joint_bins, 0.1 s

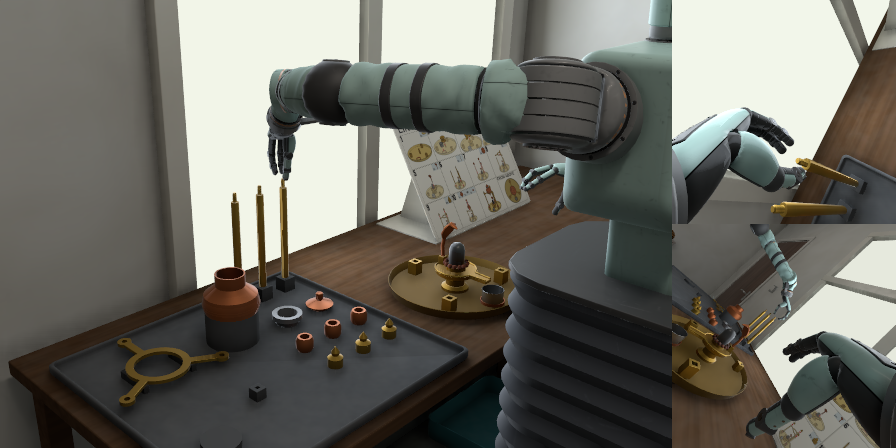R joints -2 29 26 87 133 -99 -52, 378 -370 152, 36 52 -78, 44 64 63, 81, tips 13 -9 103, 20 89 104, 5 89 105. L joints 84 37 -83 57 95 -51 34, 666 123 258, 0 0 -100, -93 37 0, 28, tips 12 -19 104, 20 -60 105, 5 -59 105. Torso joints 347. Base. Camera -409 1063 698, 66 -66 -36, -71 -70 0

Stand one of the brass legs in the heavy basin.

128 128 128 128 128 128 128 255 128 128 128 128 128 128 128 128 128 125 126 128 125 126 131 127 87 128 128 128 128 128 128 128 128 128 128 128 128 128
